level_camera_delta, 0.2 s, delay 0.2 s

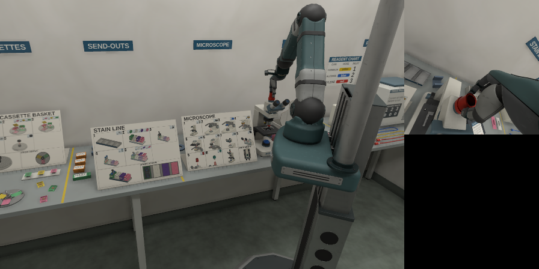R 418 429 1459, 1 100 1, 6 -1 100, 16, tips 12 24 124, 19 65 126, 7 45 70. Base. Camera 796, 1 43 90, 100 -3 0

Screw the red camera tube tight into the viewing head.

R500500500500500500507t505495500i495506500m500500500 B500500500
